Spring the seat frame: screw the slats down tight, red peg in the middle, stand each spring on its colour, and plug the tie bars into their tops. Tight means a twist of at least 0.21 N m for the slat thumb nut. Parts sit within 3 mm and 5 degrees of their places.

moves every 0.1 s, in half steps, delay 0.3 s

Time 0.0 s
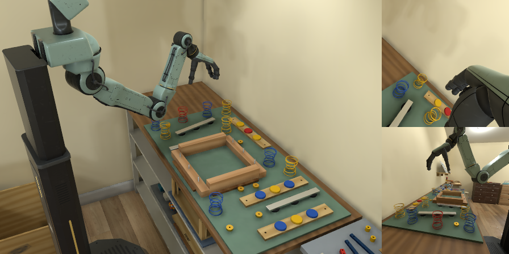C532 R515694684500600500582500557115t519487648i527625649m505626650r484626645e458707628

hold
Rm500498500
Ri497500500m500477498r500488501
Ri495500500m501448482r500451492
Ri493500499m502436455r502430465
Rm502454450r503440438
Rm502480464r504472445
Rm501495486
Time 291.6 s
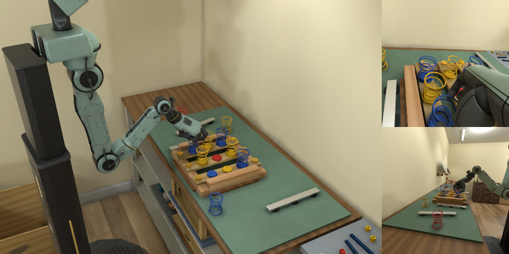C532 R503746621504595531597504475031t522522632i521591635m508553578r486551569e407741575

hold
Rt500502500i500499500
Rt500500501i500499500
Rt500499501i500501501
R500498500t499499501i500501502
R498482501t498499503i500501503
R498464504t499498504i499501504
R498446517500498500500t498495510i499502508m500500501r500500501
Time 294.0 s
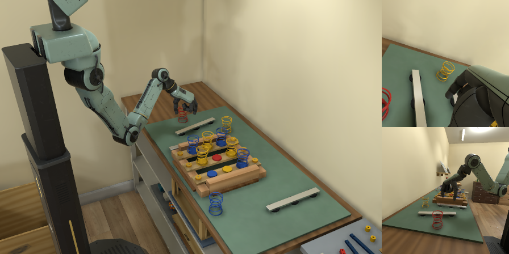C532 R493743687499600508600501499050t519509649i520603650m508552590r487548580e426728616

R488526583494490499500
R493526556497494500500
R497524532499496498500
R500514513502498499500
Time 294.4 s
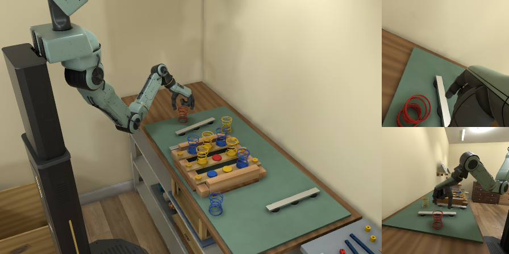C532 R489748709500600501600500507050t520509649i520603650m508552590r487548580e427720629

R501504502
hold
hold
hold
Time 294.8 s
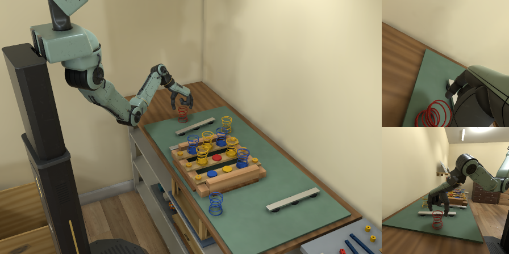C532 R488752715500600499600500509050t520509649i520603650m508552590r487548580e427718632

hold
R500514500t500504497i500496496
R500528500t500507492i500494494
R500528500t500506492i500494492
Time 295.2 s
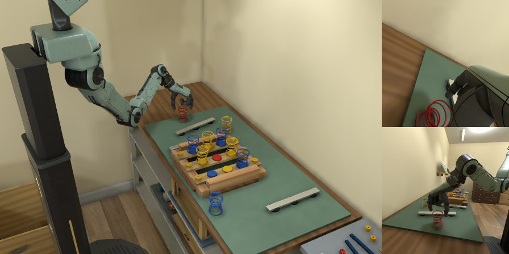C532 R489752715500600500600500509050t520509649i520603650m508552590r487548580e427718631

R502518499i500496492
R502510499t501503493i501496492
R499504498t501506490i501496492
Rt502506490i502496492
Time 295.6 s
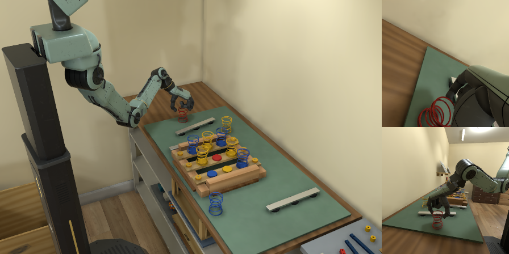C532 R489757715500600500600500509039t520516641i520595641m508552590r487548580e426719630

R500500500i500499499
Rt500501502i500498502m500500499r500500499
Rt499502504i500496502m500499496r500500496
hold
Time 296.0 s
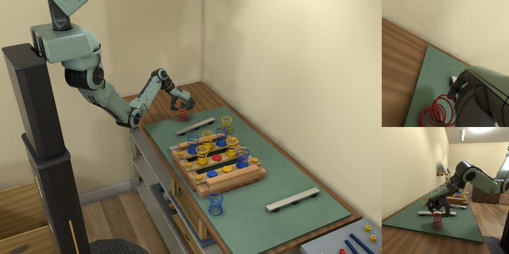C532 R489758715500600500600500509032t522521630i521592632m508552590r487548580e426719630

Rt500504499i501495498m500500496r500500496
R500496500m500500496r500500497
R500478500m500500496r500500497
R500456500i500497499m500500496r500500497
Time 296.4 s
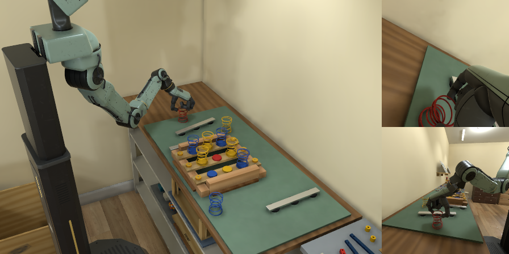C532 R489758715500600500600500509032t521520634i521591635m508552586r487548576e426719630

R500432500m500500496r500501497
R500414497
R505408491m500501498r500501498
R512414480498502501500
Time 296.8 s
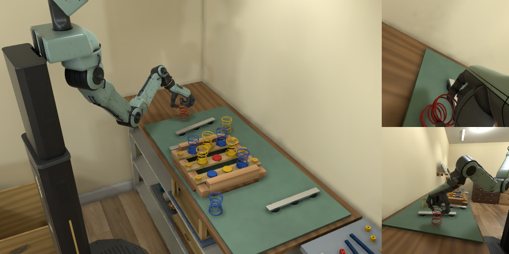C532 R489749715500600500600500509031t521521633i521590634m508552580r487548572e427718632

R528428461498504501500m500501499r500502499
R545446440498506501500
R559464429500508500500
R566478426500510500500
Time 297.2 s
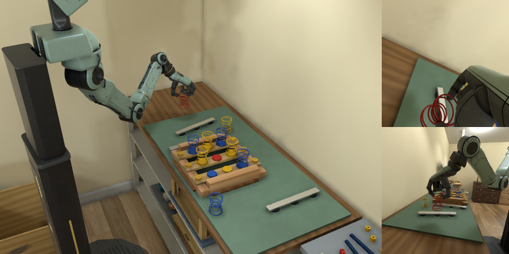C532 R492731710500600500600500508031t521521633i521590634m508553578r487550570e430714634

R570488423498510501500
R568494425497510500500
R564494420499510498500
R559492416500510500500
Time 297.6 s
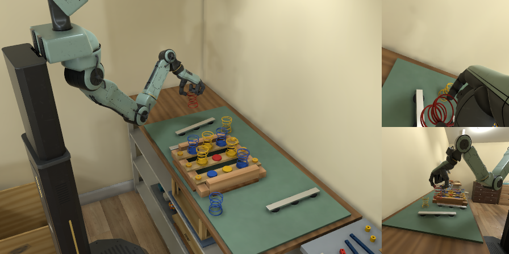C532 R506725694499600500600501501031t521521633i521590634m508553578r487551570e438716629

R554492413500510500500
R546494409499508498500
R538494405499508498500
R531492403500510500500
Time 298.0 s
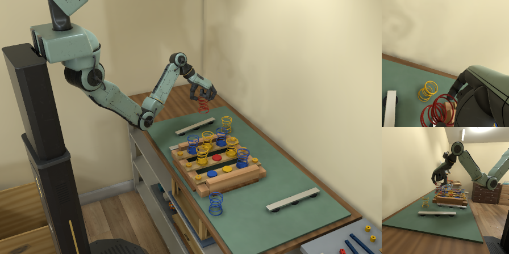C532 R519723676500600501600501494031t521521633i521590634m508553578r487551570e444718621

R521494400498510501500
R517494398497508500500
R512494397497508500500
R510492399500508500500
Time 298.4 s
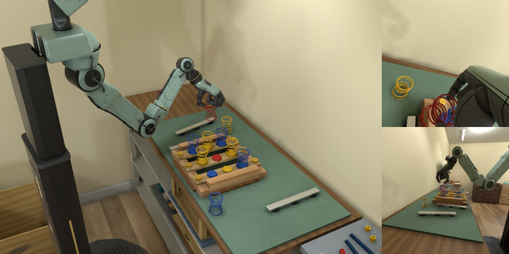C532 R526722654500600501599500487031t521521633i521590634m508553578r487551570e447722611

R509494397500508500500
R507496398497508500500
R508504400497508500500
R511514406498508501500
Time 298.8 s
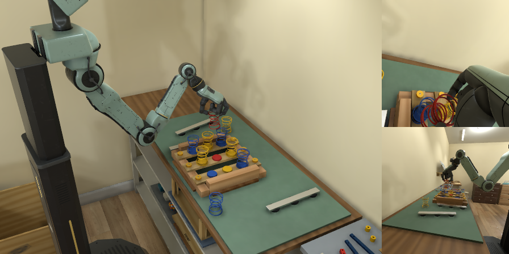C532 R529721631500600501598500481031t521521633i521590634m508553578r487551570e448725600

R513530422498506501500
R512548443500504500500
R507566469
R501576492499502498500
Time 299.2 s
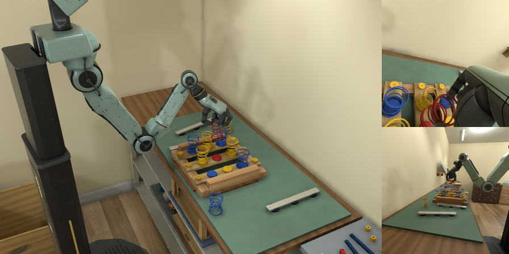C532 R531724610500600500597500476031t521521633i521590634m508553578r487551570e446729590

R499566498
R500548500
R500526500
hold
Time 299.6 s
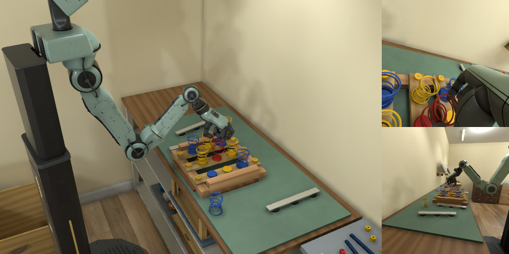C532 R532739606500600500597500475031t521521633i521590634m508553578r487551570e437733585

hold
hold
R500498500502500503500
R500498500505500506500
R500498500505500509500
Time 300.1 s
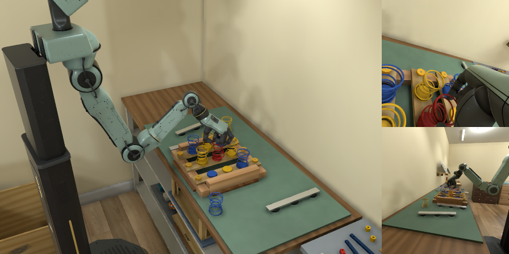C532 R532742606500600500597500475031t521521633i521590634m508553578r487551570e435734585

R498500501505500509500
R498506501
R500514500
R499516498
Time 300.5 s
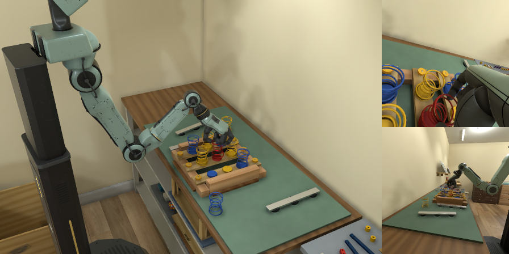C532 R532742606495600503597505475031t521521633i521590634m508553578r487551570e438733585

R499514498
R500514500
R500512500
R500506500
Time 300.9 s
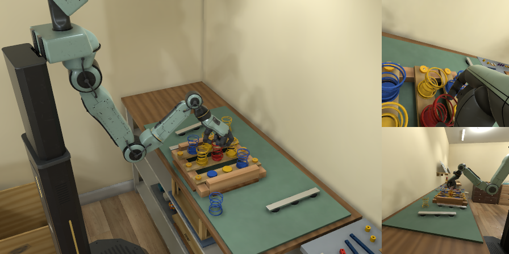C532 R531745606494600504597507475031t521521633i521590634m508553578r487551570e437734584

hold
hold
Rt500502500i500498499
Rt500501500i500499500
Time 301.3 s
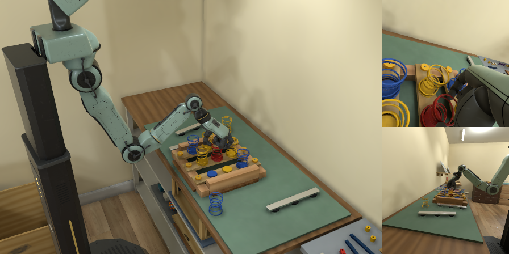C532 R531747606494600504597507475031t521521633i521590634m508553578r487551570e436734584

Rt500499501i500501501
R500496500t499499502i499501502
R500482500i500501503
R501464504t498499503i499501504
R502446516t497495509i499503508m500500501
R506436534500502500500t499491513i499509514m500499505r500498505
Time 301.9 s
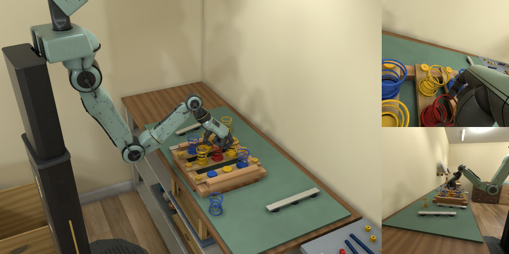C532 R531746606494600504597507475034t520520635i521592636m508553578r487551570e437734584

R514446560500504500500t499491510i500509510m500500507r500498507
R518468582499506498500t500495505i500506504m500500507r500498507
R522490597499506498500t502498501m500500506r500499505
R523506601499506498500m500500504
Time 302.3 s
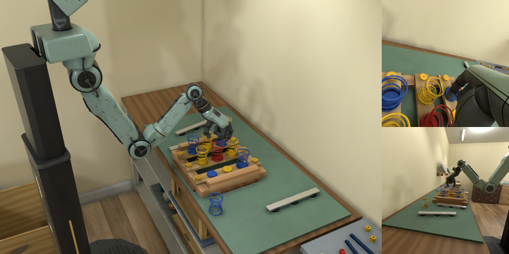C532 R533733614495600504596506473047t518511647i519602650m508552583r487549574e445729590

R521514602499506498500t502499500m500500503r500500502
R521518602498506497500t500499500
R523520601499506496500
R523522601499506496500
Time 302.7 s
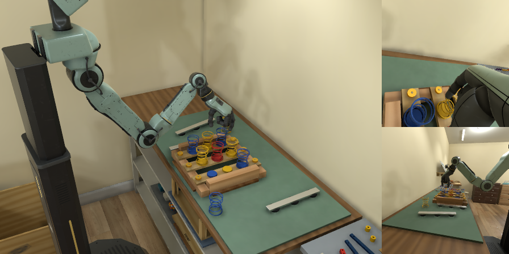C532 R538734636495600503595505468049t520509648i519603650m508552589r487548579e450723602

R523522601500506497500
R524522600500506497500
R522522594500504497500
R519520587499504496500
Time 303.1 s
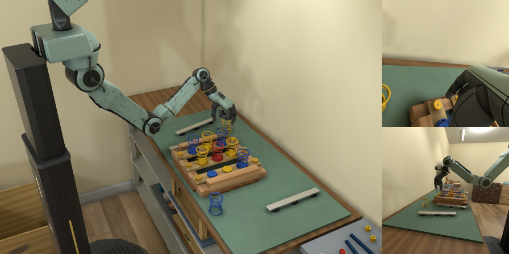C532 R543738659497600501593503463050t520509648i519603650m508552589r487548579e454715615

R516524576500504497500
R515532565500504497500
R513538553500504497500
R509540534
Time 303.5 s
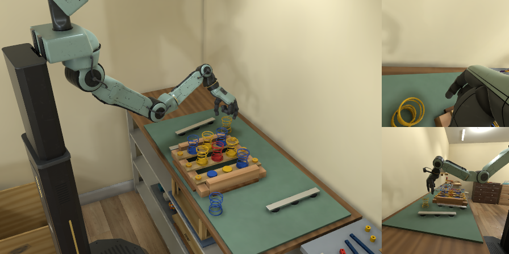C532 R547743678499600500592501460050t520509648i519603650m508552589r487548579e458703627

R505536514
R503522500
hold
hold
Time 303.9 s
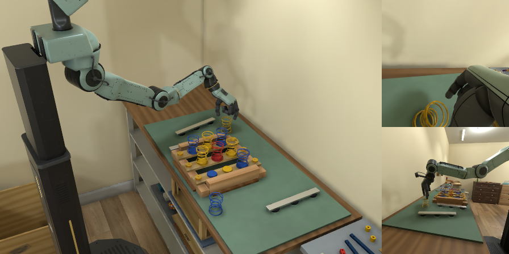C532 R549751686499600499591500458050t520509648i519603650m508552589r487548579e460696633

hold
hold
hold
hold
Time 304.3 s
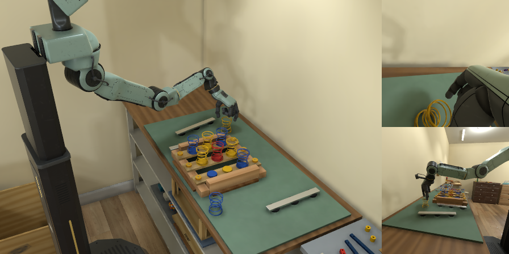C532 R549752686500600500591500459050t520509648i519603650m508552589r487548579e460696633

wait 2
R500514500t500504497i500495494
R500528500t500507492i500493492
R500528500i500494491
R500518500i501496492
R500510500t501503493i502496492
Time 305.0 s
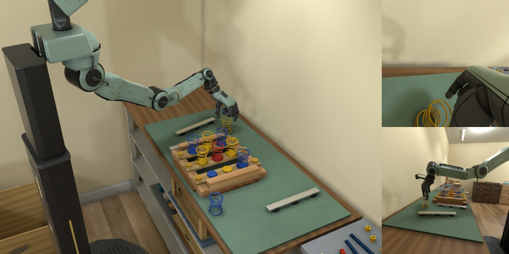C532 R549754686500600500591500459045t520511647i520599646m508552589r487548579e460696633

Rt502506490i502496492
Rt501505491i501496494
Rt500503497i500499500
Rt499501504i500497502m500500498r500500499
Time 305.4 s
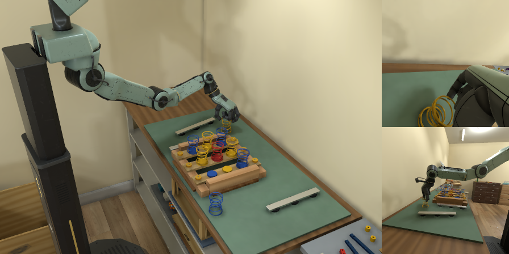C532 R549758686500600500591500458035t521518637i521592635m508552589r487548579e460696633

Rt499502504i500495501m500499496r500500496
Rt500503501i501494498
Rt501505498m500500496r500500496
R500496500m500500496r500500497
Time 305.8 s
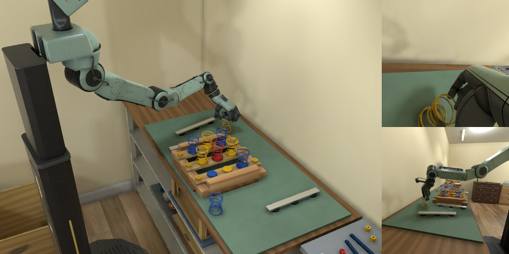C532 R549758686500600500591500459033t521520635i521592634m508552588r487548579e460696633

R500478500i500498499m500500496r500500497
R499456498i500497499m500500496r500500497
R499432498
R499416496t500503500m500501497r500501498
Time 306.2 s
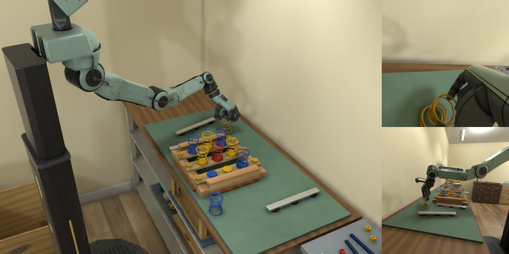C532 R549757686500600500591500459032t521520634i522590633m508552583r487549574e460696633

R499406486
R498408468
R497418447t500504499m500501499r500501498
R495432425
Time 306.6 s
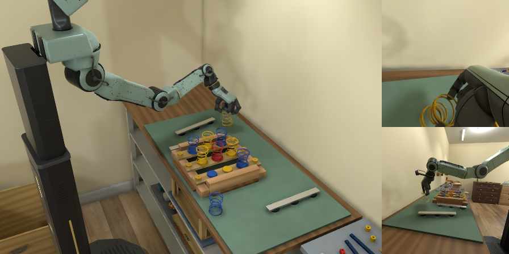C532 R549741685500600500591500459032t521520634i521590632m508553579r487549571e461697632

R494450411
R494462404
R493472399
R493480396
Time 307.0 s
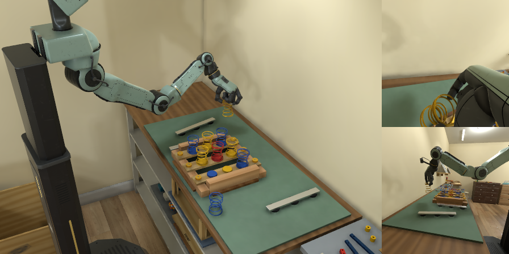C532 R548724672500600500591500459032t521520634i521590632m508554578r487550569e461703626

R493488396
R493492396
R494494394
R494494394
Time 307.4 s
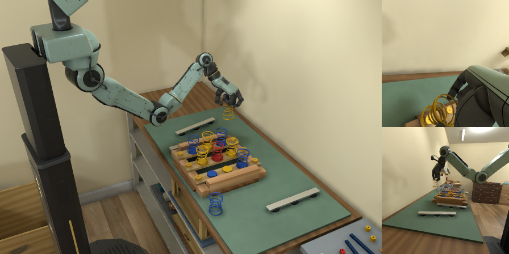C532 R547718650500600500591500459032t521520634i521590632m508554578r487550569e460711614

R493496396
R493496396
R493500396
R493504396
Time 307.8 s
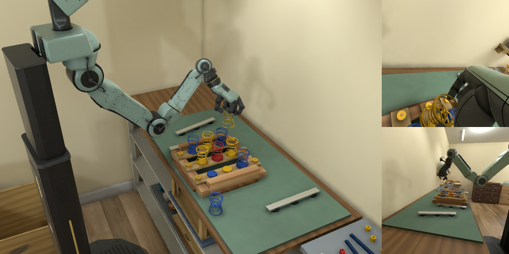C532 R545717627500600500591500459032t521520634i521590632m508554578r487550569e459717603

R492514398
R492526402
R495548412
R495566428
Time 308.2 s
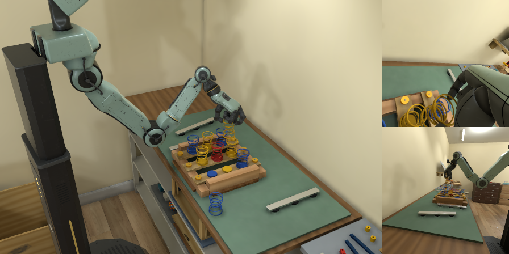C532 R544717604500600500591500459032t521520634i521590632m508554578r487550569e457722590

R497578454
R497580477
R498568491
R499546498
